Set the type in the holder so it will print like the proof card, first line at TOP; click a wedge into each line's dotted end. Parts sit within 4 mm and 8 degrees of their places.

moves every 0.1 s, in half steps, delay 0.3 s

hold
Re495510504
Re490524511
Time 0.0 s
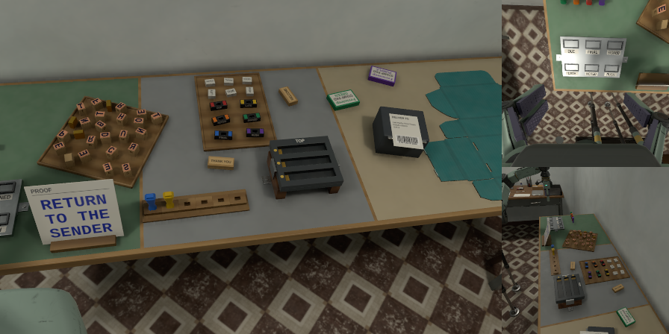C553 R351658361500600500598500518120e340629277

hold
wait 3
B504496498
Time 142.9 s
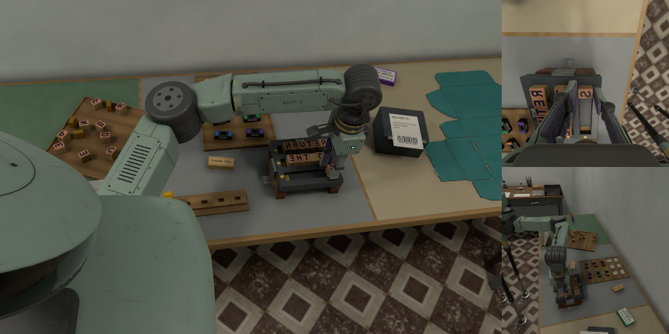C553 R566693397500600500516500401027e477650393

R430476510500516500500e426462511
R400490510500522500500e394470516
R379500513498526501500e381492516
R374500513498526501500e378508511
R372500512498528501500e375502501
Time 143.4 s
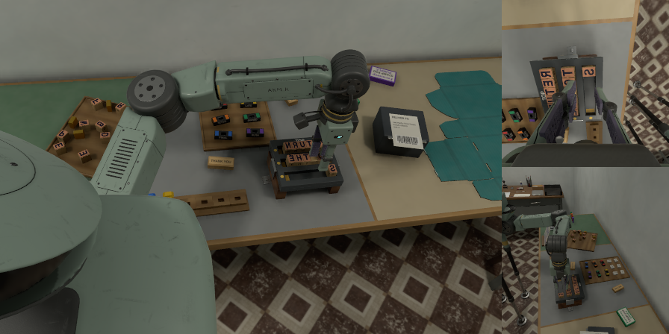C553 R555686398500600501507501400031e469644394

R372500512499528503500e373482486
R371500515499528503500e375488478
R371500515498528501500e381512475
R370500513498528501500e379508464
R373500514498528501500e383492451
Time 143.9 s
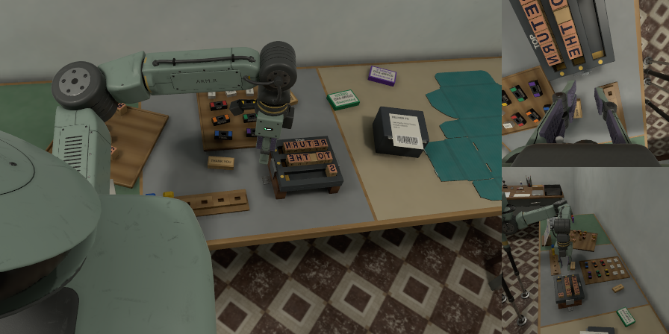C553 R519686402500600501481501402031e430642394

R370500513499528503500e385494443
R370500513501528502500e392496434
R374500513500528500500e400494428
R370500513498528501500e405506425
R371500515499528503500e417498421
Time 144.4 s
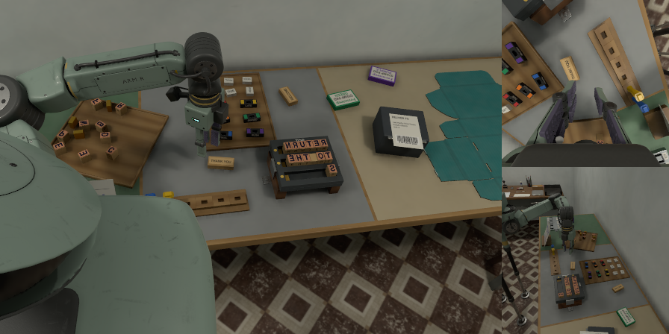C553 R488686405500600500459500409031e405642384

R371502515499528503500e424498417
R373498514500528500500e434496415
R370500513500528500500e441494411
R374500513501526502500e452502422
R374502513499526503500e462500427
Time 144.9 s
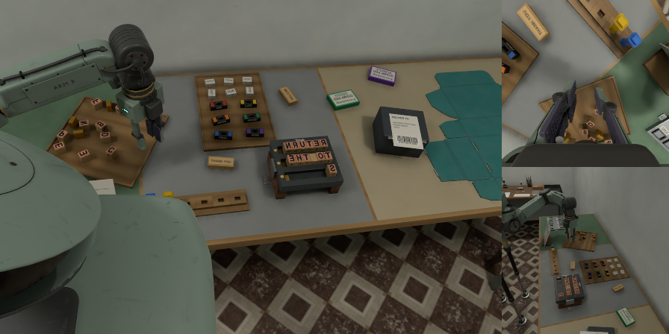C553 R454686408500600500437500422031e381642364

R383512513499526503500e469496432
R400524510501522502500e477504446
R435536507501516502500e482520469
R466548505e488528486
R486550503500504500500e493526495
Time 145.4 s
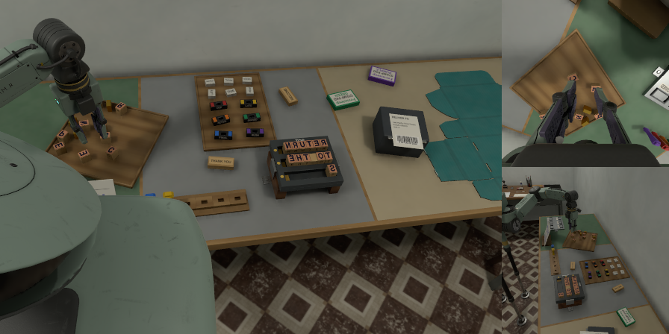C553 R422688412500600500421500439031e368642343

R497542502
R500528500
R503516501
hold
hold
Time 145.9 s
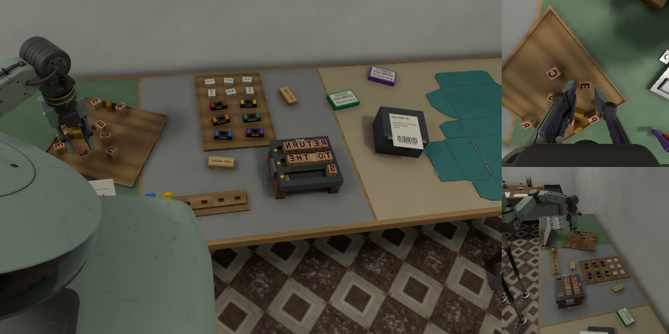C553 R415700412500600500417500444031e365649338

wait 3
R500508500500498500500
R500516500
R500524500500498500500
R502524499
R501520497
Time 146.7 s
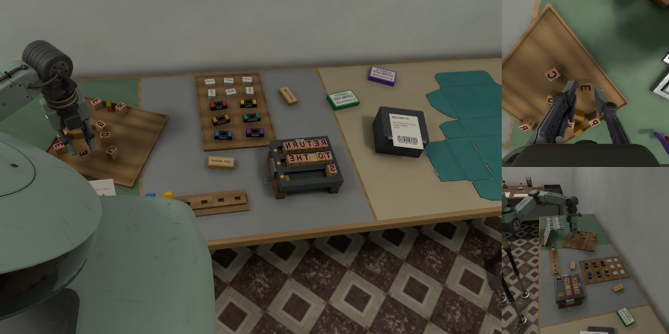C553 R415701412500600500418500443031e365651338

R500512500500500500488
R500506500
R500504500
hold
hold
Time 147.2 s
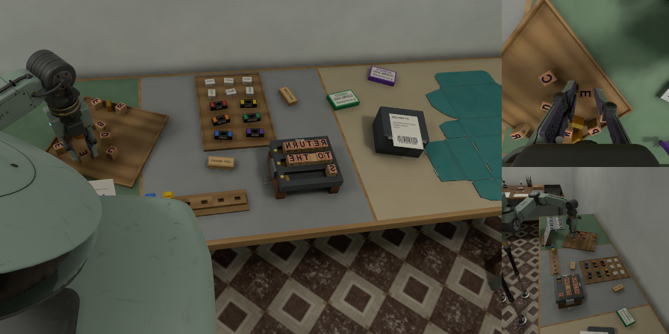C553 R415706412500600500418500443029e364653338

hold
R500502500500500500495
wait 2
R500490500
R502472499e503480501
R509440500500498500500e507464505
R522414499499494503500e514448513
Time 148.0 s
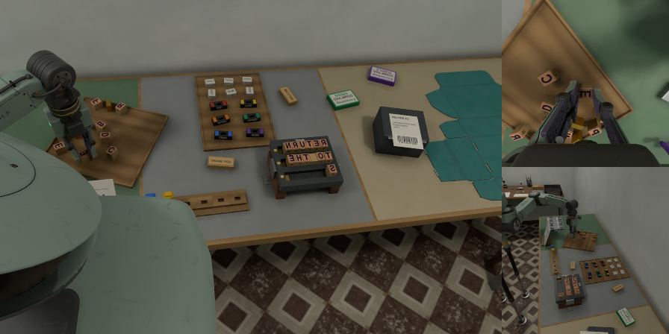C553 R415706412500600500418500443023e364653338

R556410494499488503500e526442529
R588422490498480501500e535440542
R617450487498474501500e543446556
R629478485497472502500e551452567
R636496486497470502500e560458574
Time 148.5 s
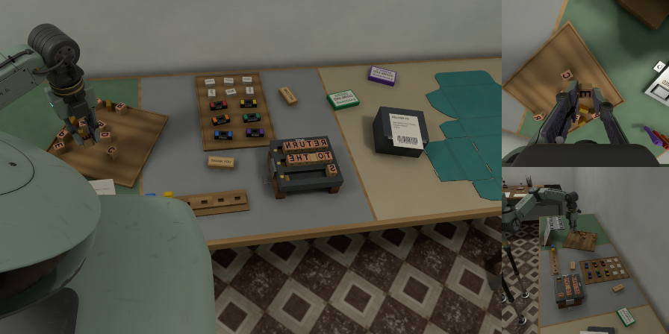C553 R423689411499600500422499438023e367643341

R636500486498470501500
R635502487497470499500e568496585
R638500485497470499500
R638502485497468499500e588508588
R637500483498468501500e596504582
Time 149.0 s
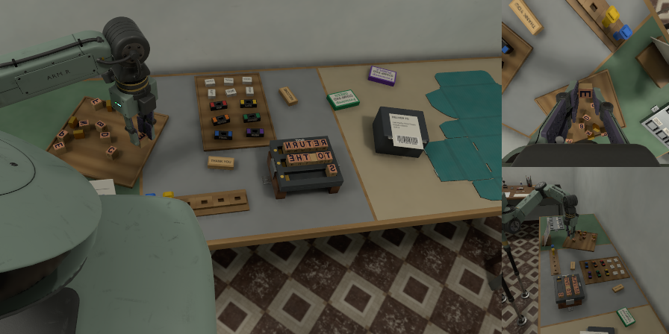C553 R461684407497600497443496418023e385631363

R636500486497470499500e604498570
R636500486497470499500e611510568
R636500486497470499500
R638502485497468499500
R636500486499468498500e622488530
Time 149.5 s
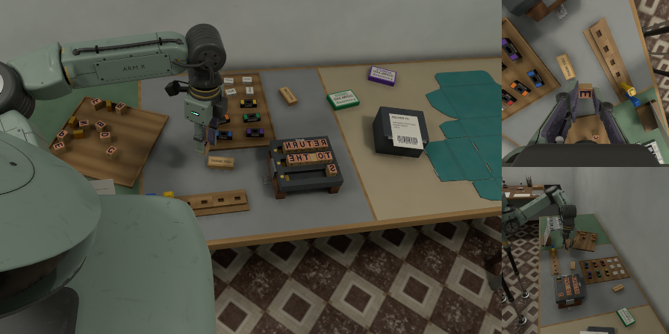C553 R497684404497600494468493406023e412631384

R638500485499470498500e624488520
R635498487499470498500e624514520
R635500487497470499500e625528515
R630502487497470499500e623520502
R618502489499474498500e609506490
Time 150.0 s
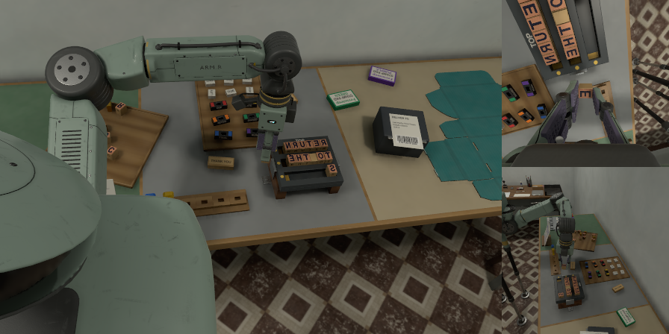C553 R529684400499600491492491401023e438631391

R587500492501480497500
R555502497501486497500
R526510501
R508516502
R499520503
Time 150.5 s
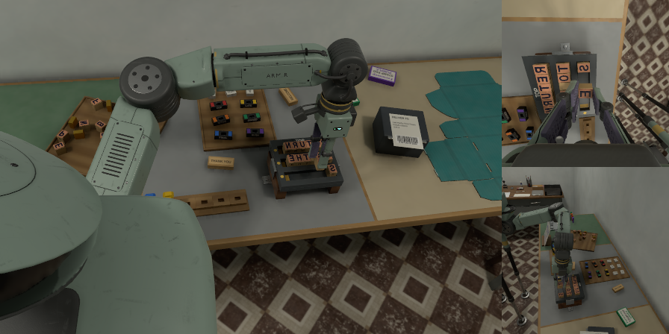C553 R558684396501599489514489402023e468635392

R498520501
R498516501
R500508500
R498504501
hold
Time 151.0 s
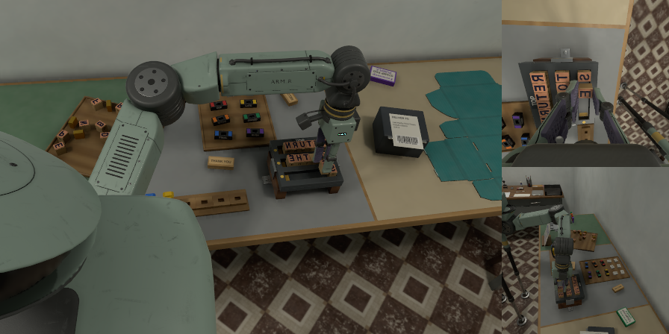C553 R560688397502599489515489402023e470637392

hold
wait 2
R503500501
R505504502
R505506502
R503508501
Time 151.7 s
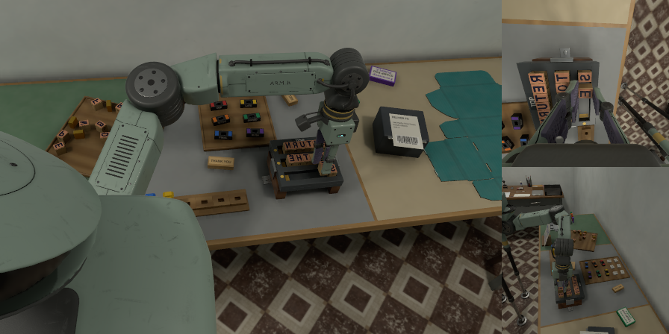C553 R560689397502599489515489402023e470638392

R500508500
R498510501502500499500
R501510502505500502500
R502508499510500501500e504486495
R503508496513500502500
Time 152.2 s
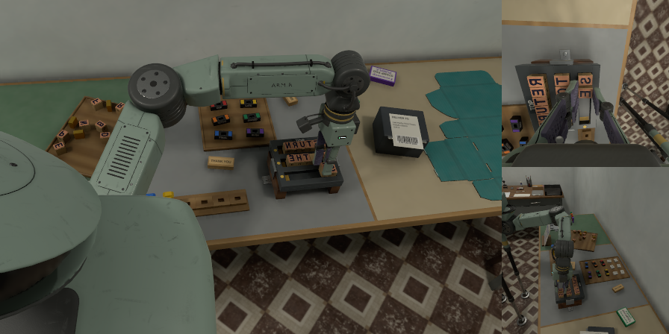C553 R561691397502599489515489402023e470639392

R503508496514500501500
R503508496510500501510
R502502499505500502504
hold
R500500500
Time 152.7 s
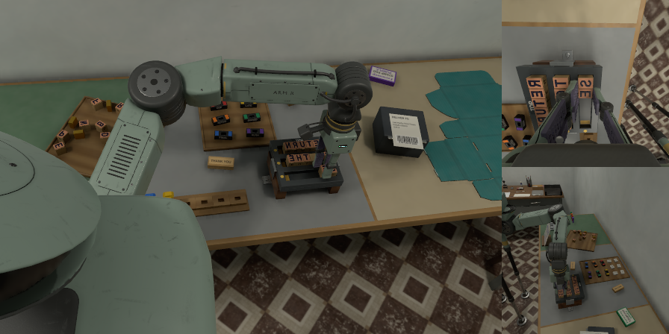C553 R561693396500600499515499401023e471637391

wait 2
R500488500
R496476500
R481466504500504500500
R460466511500510500500
R429478521500520500500e431484509
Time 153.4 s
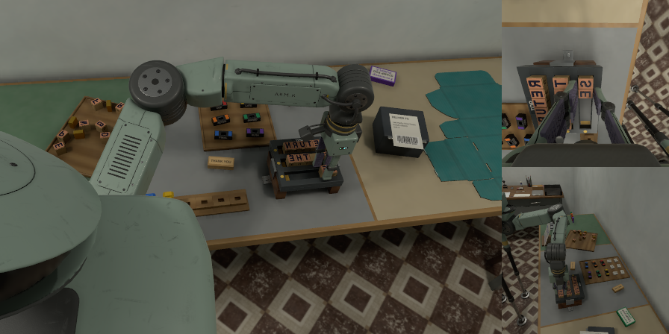C553 R561693396500600500515500401027e471636391

R401492528500526500500e403490511
R381498532500532500500e384500510
R373500532498534501500e378508504
R372500533498534501500e382512497
R370500534498536501500e381514488
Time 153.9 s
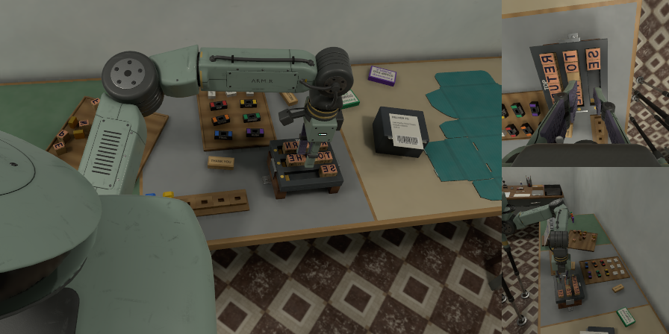C553 R547686400500600501503501400027e457632392

R373500535499536503500e387518483
R369502536499536503500e390520475
R371500535498534501500e393522468
R370502534498534501500e399524463
R373500535501534502500e406526459
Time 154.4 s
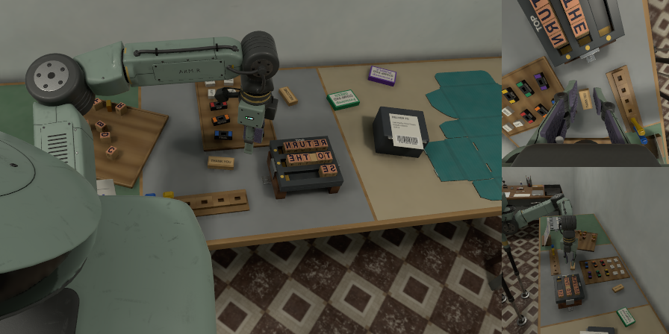C553 R510686410500600500468501405027e419637389

R373500535501536502500e413526455
R371500535501536502500e420524451
R370500534499536503500e425498439
R368500535498534501500e433492437
R368498535500534500500e441504444
